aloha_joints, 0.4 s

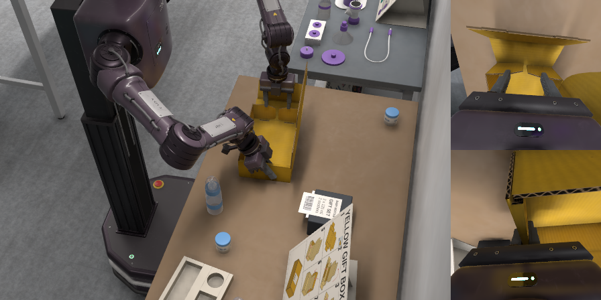R joints 75 39 -114 105 -40 -47 142, 480 -131 33, 51 0 -86, -1 100 0, 9. L joints 91 31 -117 98 -64 -3 67, 453 132 82, 1 0 -100, 100 2 1, 65. Torso joints 793. Base. Camera 663 -1288 1456, -18 64 -74, 98 21 -6
[1.592, 0.541, -2.034, 1.706, -1.111, -0.050, 1.168, 0.59, 1.300, 0.677, -1.994, 1.838, -0.705, -0.812, 2.483, 0.09, 0.793, 0.000, 0.000, 0.000]

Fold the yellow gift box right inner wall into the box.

[1.579, 0.531, -2.042, 1.688, -1.105, -0.047, 1.160, 0.60, 1.262, 0.647, -2.025, 1.767, -0.624, -0.790, 2.429, 0.17, 0.790, 0.000, 0.000, 0.000]
